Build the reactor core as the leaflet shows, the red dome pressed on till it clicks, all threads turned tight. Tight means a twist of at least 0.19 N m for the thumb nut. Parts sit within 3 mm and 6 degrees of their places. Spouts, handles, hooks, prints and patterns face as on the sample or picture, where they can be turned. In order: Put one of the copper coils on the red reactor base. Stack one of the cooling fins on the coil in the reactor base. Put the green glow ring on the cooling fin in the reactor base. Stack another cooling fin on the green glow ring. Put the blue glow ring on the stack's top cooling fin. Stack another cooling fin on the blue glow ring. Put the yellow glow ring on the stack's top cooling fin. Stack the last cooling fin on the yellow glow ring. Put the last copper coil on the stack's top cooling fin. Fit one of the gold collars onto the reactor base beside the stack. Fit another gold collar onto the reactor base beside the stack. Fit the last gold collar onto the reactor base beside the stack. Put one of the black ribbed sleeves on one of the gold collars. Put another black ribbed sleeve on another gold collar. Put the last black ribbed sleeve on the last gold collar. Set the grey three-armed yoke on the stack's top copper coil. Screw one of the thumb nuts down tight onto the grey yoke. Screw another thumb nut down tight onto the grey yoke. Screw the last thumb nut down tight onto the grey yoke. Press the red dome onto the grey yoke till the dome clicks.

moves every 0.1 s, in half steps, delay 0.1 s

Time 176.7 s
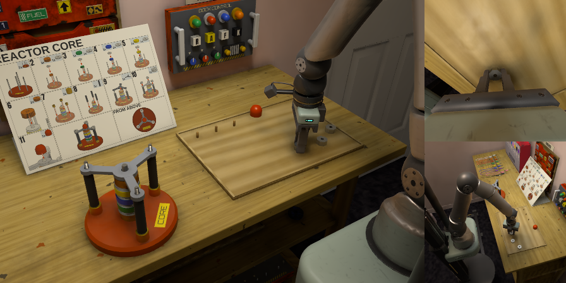C536 R557656458500600500505500600025e582523412

R494470496
R472456486500498500500
R447446476500494500500
R429448466500486500500
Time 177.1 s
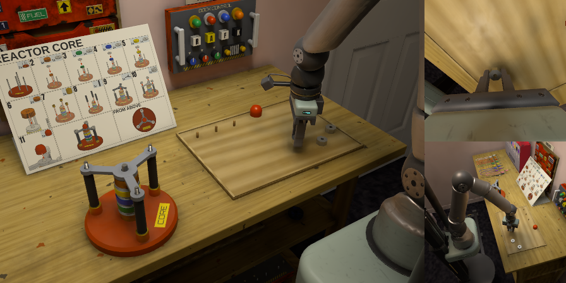C536 R551647454500600500503500600025e583520404

R420454460500478500500
R415460458500472500500
R413462456500466500500
R413464458498466501500
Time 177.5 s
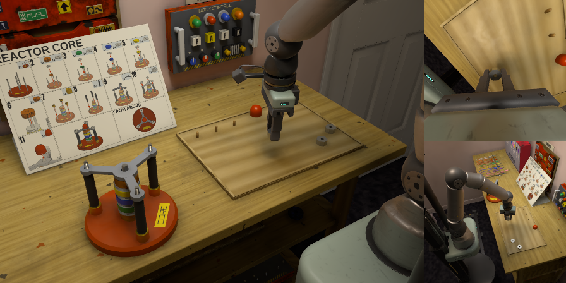C536 R533637445500600501482499598025e581518397

R411464459498466501500
R413464456500466500500
R413464458501466502500
R413464458499466503500
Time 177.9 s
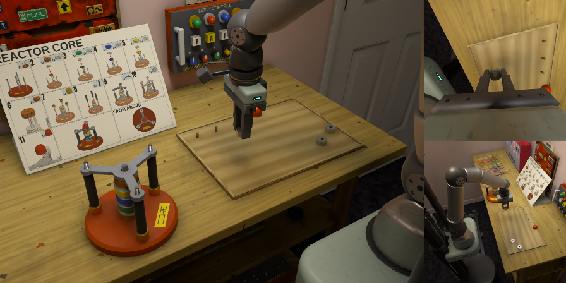C536 R514629435500600501457500590025e577519396

R413466456498466501500
R411468457500466500500
R411468457500466500500
R413472456500466500500
